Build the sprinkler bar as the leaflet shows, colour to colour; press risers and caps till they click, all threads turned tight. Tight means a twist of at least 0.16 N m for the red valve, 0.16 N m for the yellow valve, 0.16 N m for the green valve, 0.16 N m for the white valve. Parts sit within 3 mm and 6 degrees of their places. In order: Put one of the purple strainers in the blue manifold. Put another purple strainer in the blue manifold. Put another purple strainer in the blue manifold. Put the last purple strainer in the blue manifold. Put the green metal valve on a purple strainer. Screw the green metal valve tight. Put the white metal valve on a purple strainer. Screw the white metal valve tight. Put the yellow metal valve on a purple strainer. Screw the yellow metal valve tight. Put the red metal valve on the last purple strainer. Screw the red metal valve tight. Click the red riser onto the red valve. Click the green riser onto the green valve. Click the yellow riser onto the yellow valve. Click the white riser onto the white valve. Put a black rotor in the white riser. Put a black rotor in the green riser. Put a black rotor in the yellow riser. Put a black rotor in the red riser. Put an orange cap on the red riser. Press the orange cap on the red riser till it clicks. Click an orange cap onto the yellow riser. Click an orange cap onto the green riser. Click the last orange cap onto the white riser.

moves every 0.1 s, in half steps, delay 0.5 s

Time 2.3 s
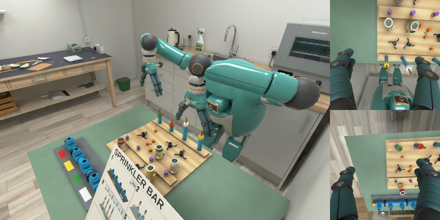C532 R488605467499600500567501425126t500425646i512574647m488574647e485560541 L533604385500600500434500575126t500575645i512426647m488426647e602559363

hold
R500490500e496506498 L501490501e497502497
R501472501499500501500e490506495 L503470503499500501500e496502498
R503454503498500504500e492496497 L503452503497500503500e498488504
R503446503e496488493 L501444501e501476513
R501450501e498488489 L501450501500500500500e499474517
R499464499e499494487 L499464501e500478518
R497482497501500499500e501504486 L496484498501500499500e500488518
R495504497503500497500e495524483 L495508494503500497500e495508510
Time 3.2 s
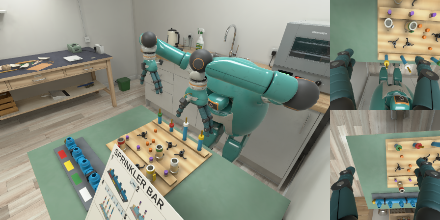C532 R488598467498600499567501425126t500425646i512574647m488574647e483560540 L533598386499600499434500575126t500575645i512426647m488426647e602558364

R496512498503500497500e494524487 L496514496e493514501
hold
hold
hold
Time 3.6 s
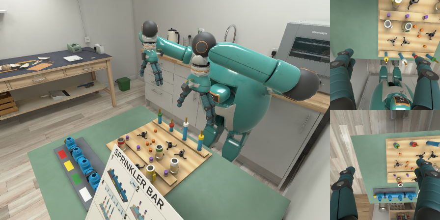C532 R488589467498600499567501425126t500425646i512574647m488574647e483558537 L533589386499600499434500575126t500575645i512426647m488426647e602553368

R498506494t500504500i500496500m500496500 L503496500500500500500
R491516484499500499500t500512500i500488500m500488500e500498494 L500494500e503486503
R486522478e502492493 L501488501e507478505
R483524475t500510499i500490499m500490499e501490489 L508482506e508476503
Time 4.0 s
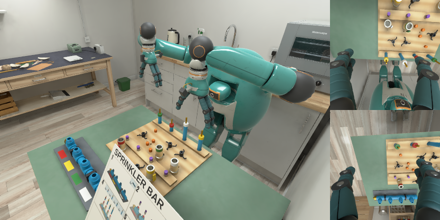C532 R487591467499600501567501425126t500425646i512574647m488574647e482562536 L532591385500600500434500575126t500575645i512426647m488426647e601555368

R481530469497500500500t500507499i500490499m500490499e500496484 L515482514e513472502
R478534466t500506500i500489500m500489500e496506480 L522480518e518468503
R478534466t500506500i500488500m500488500 L529474527e524470500
R480538465499500499500t500506500i500487500m500487500 L540478536
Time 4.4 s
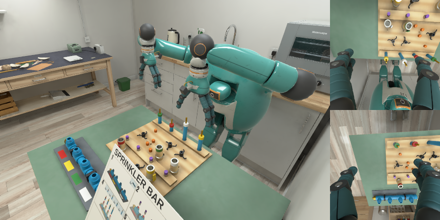C532 R486594464500600500567500425111t500435646i512563647m488563647e483561535 L533589385500600500434500575126t500575645i512426647m488426647e602552368

R478536463t500508500i500488500m500488500 L551478546
R477534465497500500500t500508500i500488500m500488500 L560478553
R478536466t500509500i500488500m500488500 L566482559
R478536466497500500500t500509500i500488500m500488500 L568482562
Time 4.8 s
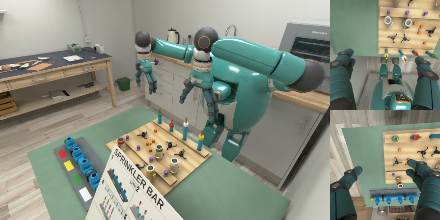C532 R481602457501600499567499425091t500443646i512551647m488551647e482562530 L538585390500600500434500575126t500575645i512426647m488426647e606546369

R478536466t500509500i500488500m500488500 L566486559
R478536463499500499500t500510500i500488500m500488500 L558488553e522478504
R478536463t500512500i500490500m500490500 L543492539
R477536465497500500500t500512500i500495500m500495500 L528494526
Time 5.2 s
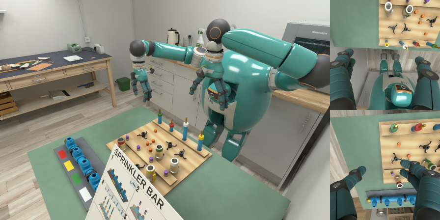C532 R477610449502600498567497425067t500452646i512536647m488536647e481566523 L550581401500600500434500575126t500575645i512426647m488426647e613543367

R477538465t500512500i500496500m500496500 L513498512
R478536466t500509500i500499500m500499500 L504500504501500499500
R478536466497500500500t500508498i500491498m500491498 L500500500
R479534468t500503500i500499500m500499500
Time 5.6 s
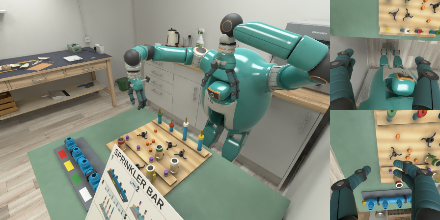C532 R472618441503600497567496425041t500464646i512523647m488523647e481571516 L563578413500600499434500575126t500575645i512426647m488426647e618539368

R481530469t500507498i500495499m500495499
R483526472499500499500t500517494i500489496m500489496
R486524475t500501501i500503501m500503501
R488520481
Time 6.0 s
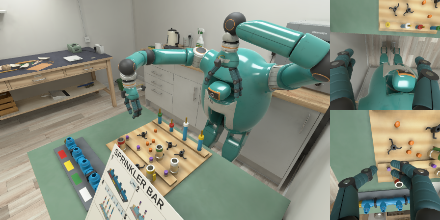C532 R467626433504600496567494426024t500477645i512519646m488519646e482575508 L564578414500600500434500575126t500575645i512426647m488426647e619538368

R490514485
R492510488t500496501
R498506494
hold
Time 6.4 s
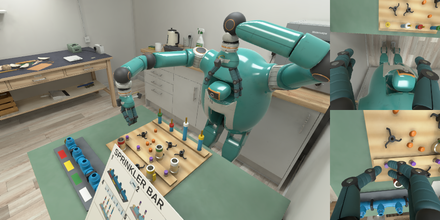C532 R463632427505600495566493426005t500488642i512511644m488511644e483579501 L564578414500600500434500575126t500575645i512426647m488426647e619538368

R500500500
hold
R500502500
R496518496
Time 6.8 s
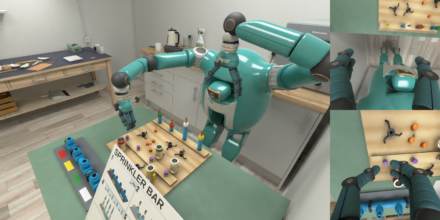C532 R462635424505600495566493426022t500480645i512519647m488519647e484580497 L564578414500600500434500575126t500575645i512426647m488426647e619538368

R493536493
R491548490e506516489
R489550491499500501500
R495540494
R499530499t500504500i500495500m500495500
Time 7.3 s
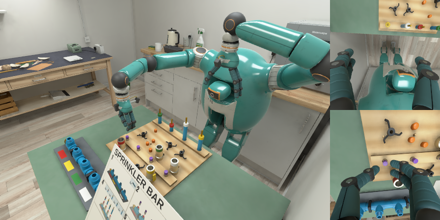C532 R461636424504600495566493426022t500480645i512519647m488519647e484580497 L564578414500600500434500575126t500575645i512426647m488426647e619538368

R500518500t500505500i500494500m500494500
R500508500t500505500
Rt500505500i500495500m500495500
Rt500502499i500498499m500498499
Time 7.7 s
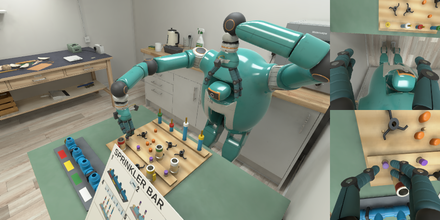C532 R460647422504600495566493426022t500480645i512519647m488519647e486585494 L564578414500600500434500575126t500575645i512426647m488426647e619538367

R500500500t500505498i500495498m500495498
Rt500507497i500493497m500494497
Rt500504499i500496499m500497499
Rt500504499m500497499
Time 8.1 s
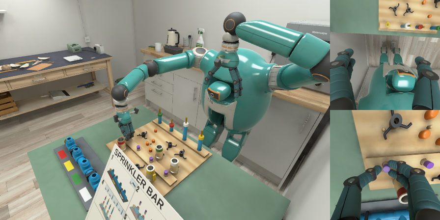C532 R460649422504600495567493426011t500485645i512513647m488513647e486586494 L564578414500600500434500575126t500575645i512426647m488426647e619538368

hold
Rt500505498i500496499m500496499
R500496503
R499478511500502500500
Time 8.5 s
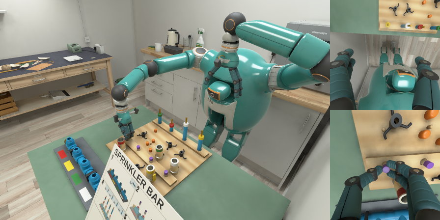C532 R460649422504600495567493426006t500487645i512511646m488511646e486586494 L564578414500600500434500575126t500575645i512426647m488426647e619538367

R498460525t500505498i500495498
R495462561500504500500
R494472593500506500500
R493478607500506500500t500506498m500495499
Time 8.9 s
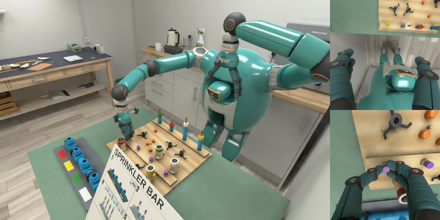C532 R460649422504600495567493426006t500487645i512511646m488511646e486586494 L564578414500600500434500575126t500575645i512426647m488426647e619538367

R493480607500506497500t500507497m500495498e489478608
R493482607500506497500i500495498
R493482607501506499500i500494498m500494498
R493484607500506500500
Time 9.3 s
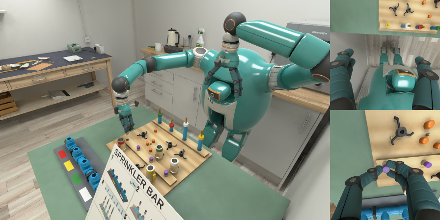C532 R459641434503600494564493424006t500488645i512511646m488510646e481583509 L564578414500600500434500575126t500575645i512426647m488426647e619538367

R493484607500506500500
R492484609501506499500
R493484607501506499500
R493484607500506500500
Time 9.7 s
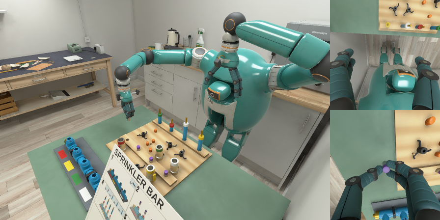C532 R457638455504600494561493421005t500488645i512511646m488510646e480579527 L564578414500600500434500575126t500575645i512426647m488426647e619538367

R493486607500508500500
R492486606500508500500
R493486607501506499500
R492486609501506499500
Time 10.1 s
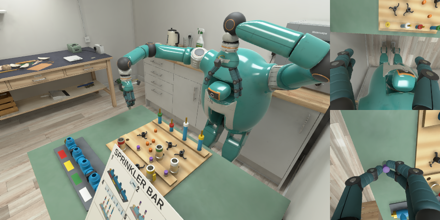C532 R455634479503600494557493418005t500488645i512510646m488510646e484574549 L564578414500600500434500575126t500575645i512426647m488426647e619538367

R492486606500506500500
R492486609500506500500
R493486610500506500500
R493486607500506500500
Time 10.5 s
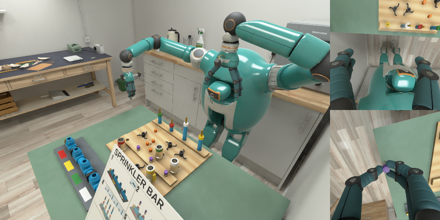C532 R454631506503600494552493415005t500488645i512510646m488510646e496562570 L564578414500600500434500575126t500575645i512426647m488426647e619538367

R493486607500506500500e542472524
R493486607500506500500
R493486607500508500500
R492488609503508500500
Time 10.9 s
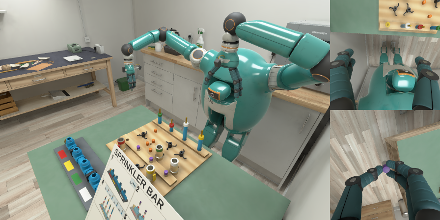C532 R452628530503600493548493413005t500488645i512510646m488510646e508552579 L564578414500600500434500575126t500575645i512426647m488426647e619538367

R492488606503506500500
R493488607500506500500
R493486610500506500500
R493486607501506501500
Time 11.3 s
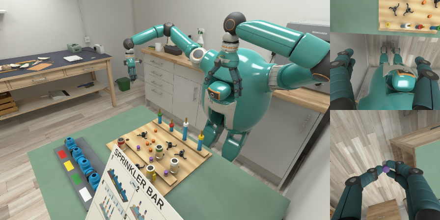C532 R450625554502600492543492410005t500488645i512510646m488510646e517546583 L564578414500600500434500575126t500575645i512426647m488426647e619538368

R494488604501506501500
R494488599500506500500
R493490589501506499500
R494492572
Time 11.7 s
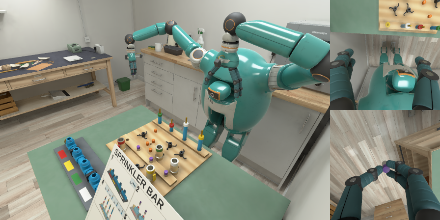C532 R448622579502600493539492408005t500488645i512510646m488510646e520545585 L564578414500600500434500575126t500575645i512426647m488426647e619538368

R498496549501502501500
R498498525501502501500
R499498508
hold
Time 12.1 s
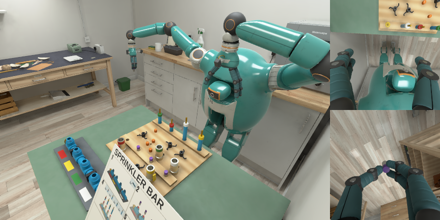C532 R447619601502600493535492406005t500488645i512510646m488510646e517548585 L564578414500600500434500575126t500575645i512426647m488426647e619538368

Ri500495498m500493497
hold
B500499504
Rt500505499i500496499m500495498 B499497512
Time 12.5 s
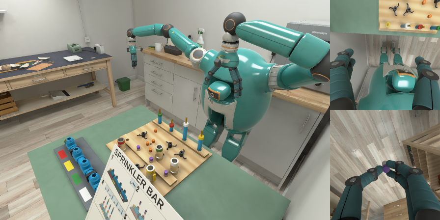C532 R446618607501600493533493406005t500488645i512510646m488510646e515550584 L564578414500600500434500575126t500575645i512426647m488426647e619538368

Rt500504499i500497499m500496498 B498494521
B497492529
B497490537
B497488545
B496486552
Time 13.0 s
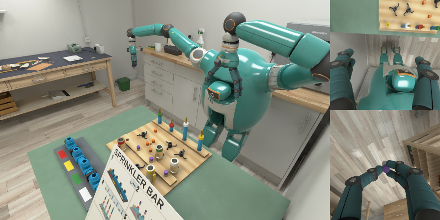C532 R445618606501600493534493406005t500488645i512510646m488510646e513550583 L565578414500600500433500574126t500575645i512426647m488426647e620538368

B495484558
B495483563
B495481569
B495480573
